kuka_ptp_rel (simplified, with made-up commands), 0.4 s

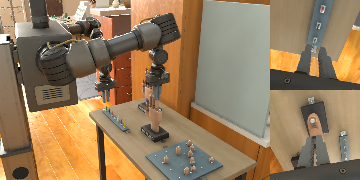R joints 105 5 -114 90 -67 15 77, 532 -56 219, 0 0 -100, -99 -13 0, 7. L joints 91 42 -124 127 -62 -19 87, 377 290 86, 0 0 -100, -99 -13 0, 15. Torso joints 789. Base. Camera -26 -1089 749, 36 85 -39, 92 -40 -1

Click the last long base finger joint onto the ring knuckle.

R: PTP_REL {A1 -0.06, A2 0.06, A3 0.01, A4 -0.04, A5 0.08, A6 0.00, A7 -0.09}
R: GRIP(23.6)
L: PTP_REL {A1 -0.05, A2 0.03, A3 -0.01, A4 -0.07, A5 0.05, A6 -0.01, A7 -0.10}
